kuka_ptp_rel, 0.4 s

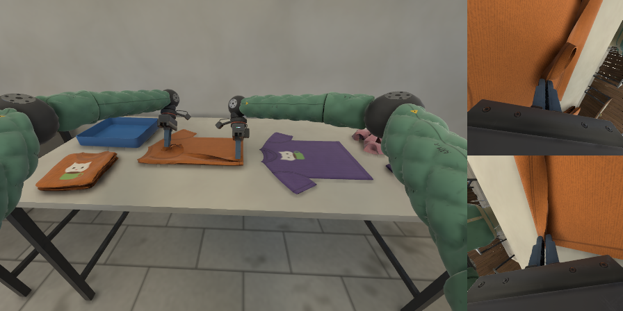R joints 99 23 -105 77 -49 102 -34, 801 -46 31, -60 4 -80, 80 -6 -60, 5. L joints 101 27 -112 58 123 -113 -64, 904 264 35, -60 4 -80, -80 6 60, 3. Torso joints 461. Base. Camera 156 -2 442, 84 -3 -53, -4 -100 0

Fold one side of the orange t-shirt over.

R: PTP_REL {A1 -0.45, A2 -0.29, A3 0.01, A4 -0.76, A5 0.54, A6 0.72, A7 -0.23}
R: GRIP(6.8)
L: PTP_REL {A1 -0.72, A2 -0.54, A3 0.00, A4 -1.15, A5 0.00, A6 -0.73, A7 -0.29}
L: GRIP(0.7)
